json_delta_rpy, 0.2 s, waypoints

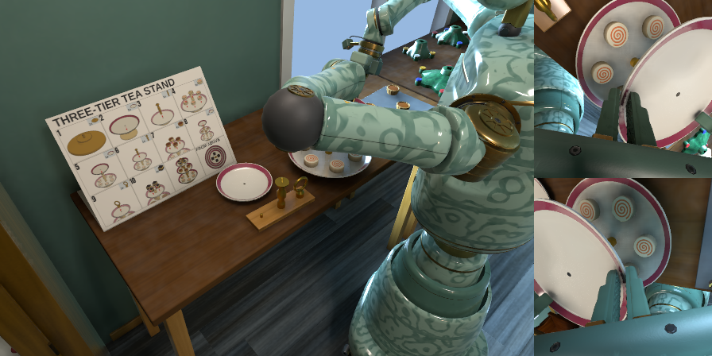R 393 -119 186, 7 42 -91, -18 -89 -43, 9. L 375 64 186, 14 -40 -90, 32 -85 43, 10. Base. Camera 119 848 752, 37 -64 -67, -87 -50 0

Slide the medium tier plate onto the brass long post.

{"right": {"position": {"x": -1.6, "y": 3.4, "z": -8.8}, "rotation": {"roll": -0.5, "pitch": -0.4, "yaw": 1.1}, "grip": 0.00}, "left": {"position": {"x": 0.2, "y": -2.4, "z": -7.4}, "rotation": {"roll": 0.6, "pitch": 0.5, "yaw": -0.4}, "grip": 0.00}, "base": {"forward": 0.0, "left": -0.2, "turn_left": 0.0}}
